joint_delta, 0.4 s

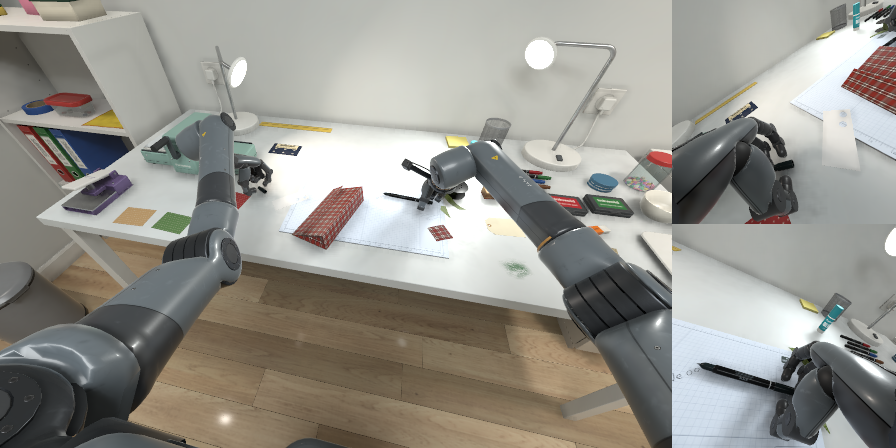R joints 62 28 -41 50 -144 62 -127, 764 -107 12, 4 17 -98, 93 -36 -2, 13, tips 17 26 107, 26 67 109, 6 44 75, -13 40 67. L joints 55 15 39 50 13 -82 -34, 715 375 19, -8 -19 -98, -96 26 3, 14, tips 17 -26 107, 26 -67 109, 6 -44 75, -13 -41 67. Torso joints 507. Camera 130 17 524, 69 15 -71, 21 -98 0

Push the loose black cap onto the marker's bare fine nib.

R499497500490500491497501t500500500i500500500m500500501r500500500 L505506497477504515497501t500500500i500500500m500500500r500500501
